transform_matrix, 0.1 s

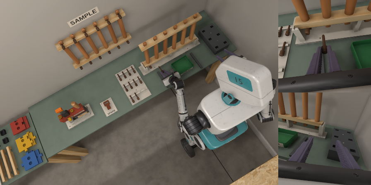R 421 -297 134, 95 17 -26, 17 -99 0, 70. L 544 142 77, 76 2 -65, 3 -100 0, 16. Base. Camera -54 480 1631, 33 -6 -94, -48 -87 -12
right matrix: 0.257 0.172 0.951 0.421 0.044 -0.985 0.166 -0.297 0.965 -0.001 -0.261 0.134; gripper: 0.070
left matrix: 0.647 0.029 0.762 0.544 0.016 -1.000 0.024 0.142 0.763 -0.003 -0.647 0.077; gripper: 0.016
base: 0.000 0.000 0.000

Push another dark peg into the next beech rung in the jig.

right matrix: 0.257 0.173 0.951 0.421 0.044 -0.985 0.167 -0.297 0.965 -0.001 -0.261 0.134
left matrix: 0.645 0.013 0.764 0.568 0.013 -1.000 0.006 0.123 0.764 0.007 -0.645 0.077; gripper: 0.000
